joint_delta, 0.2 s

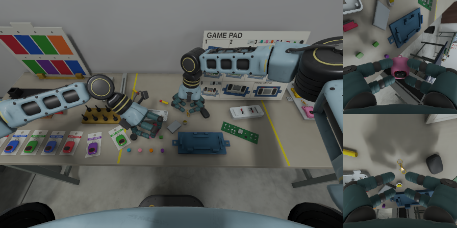R joints 96 17 -116 77 112 -72 152, 484 -65 814, -17 3 -98, -16 -99 0, 17, tips 18 -16 109, 19 17 109, -19 16 109, -19 -16 109. L joints 66 55 -80 118 113 -63 116, 341 49 877, -30 -64 -71, -30 -64 71, 22, tips 18 19 107, 19 -19 107, -19 -17 106, -19 17 106. Torso joints 636. Base. Head 0 56. Camera 125 1 1323, 56 0 -83, 0 -100 0

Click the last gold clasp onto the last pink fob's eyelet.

R498500500499499501496501t500500500i500500499m500501499r500500500 L500500500500500500500485t500489492i500517487m500515488r500486489 B500500500 E500500
